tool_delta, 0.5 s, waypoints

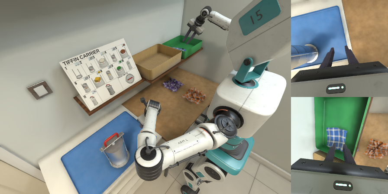R 329 457 1169, -32 89 32, 63 46 -63, 30. L -45 744 526, -23 94 26, 75 0 66, 46. Base. Camera 900, -3 69 73, 100 5 0

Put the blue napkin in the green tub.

R499505524492500500506 L500500500
